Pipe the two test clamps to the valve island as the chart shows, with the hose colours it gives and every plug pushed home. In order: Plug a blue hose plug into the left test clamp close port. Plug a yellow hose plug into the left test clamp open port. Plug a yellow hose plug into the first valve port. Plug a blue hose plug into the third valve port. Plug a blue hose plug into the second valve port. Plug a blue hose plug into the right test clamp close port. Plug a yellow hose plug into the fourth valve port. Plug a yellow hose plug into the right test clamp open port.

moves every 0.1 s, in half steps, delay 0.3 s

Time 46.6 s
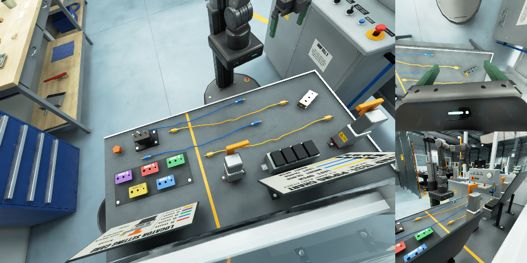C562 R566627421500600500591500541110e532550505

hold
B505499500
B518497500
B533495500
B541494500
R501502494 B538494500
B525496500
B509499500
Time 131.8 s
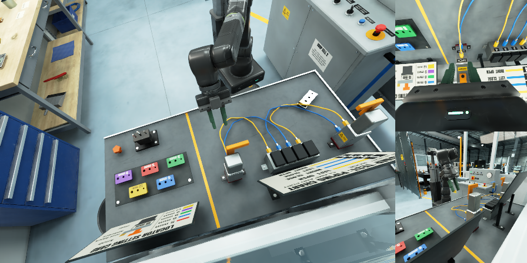C562 R495645332514584447596500526031e524598450

hold
hold
hold
hold
hold
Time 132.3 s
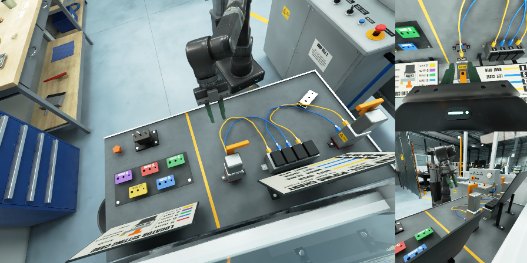C562 R495642334514584447596500526031e524598451

hold
hold
hold
hold
hold
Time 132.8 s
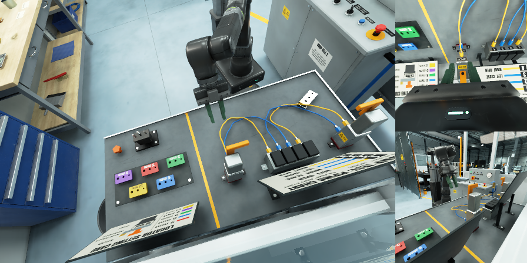C562 R495642334514584447596500526031e524598451

hold
hold
hold
hold
hold
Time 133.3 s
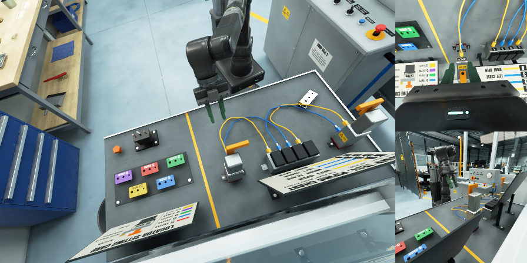C562 R495642334514584447596500526031e524598451

done
